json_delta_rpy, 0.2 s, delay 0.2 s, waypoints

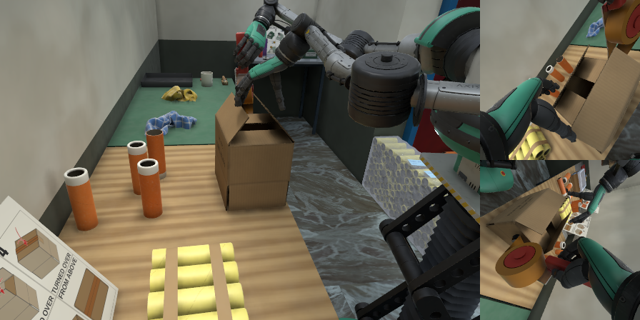R 543 -507 379, 58 2 -81, -18 98 -11, 15, tips 17 34 123, 18 65 125, 3 62 125, -12 58 122, -28 59 108. L 472 -243 326, 0 1 -100, -97 24 0, 96, tips 15 12 123, 21 -106 124, 4 -106 126, -13 -107 122, -28 -104 102. Base. Camera 476 616 599, 5 -88 -47, -100 -7 4

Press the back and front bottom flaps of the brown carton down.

{"right": {"position": {"x": -0.8, "y": 1.0, "z": 1.4}, "rotation": {"roll": 0.3, "pitch": -0.4, "yaw": -0.4}, "grip": 0.01, "thumb": {"thumb_x": 1.6, "thumb_y": 36.9, "thumb_z": -19.1}, "index": {"index_x": 2.1, "index_y": -25.7, "index_z": -10.4}, "middle": {"middle_x": 1.0, "middle_y": -10.0, "middle_z": -4.2}, "ring": {"ring_x": -0.1, "ring_y": -1.9, "ring_z": -0.9}, "little": {"little_x": 0.0, "little_y": 0.1, "little_z": 0.0}}, "left": {"position": {"x": 3.2, "y": -17.4, "z": -2.4}, "rotation": {"roll": -0.9, "pitch": 0.0, "yaw": 0.5}, "thumb": {"thumb_x": 0.0, "thumb_y": -0.6, "thumb_z": 0.5}, "index": {"index_x": -0.1, "index_y": 0.3, "index_z": 0.4}, "middle": {"middle_x": 0.0, "middle_y": 0.3, "middle_z": -0.1}, "ring": {"ring_x": 0.0, "ring_y": -0.7, "ring_z": 0.0}, "little": {"little_x": 0.0, "little_y": -0.4, "little_z": 0.6}}, "base": {"forward": 0.0, "left": 0.5, "turn_left": 0.0}}
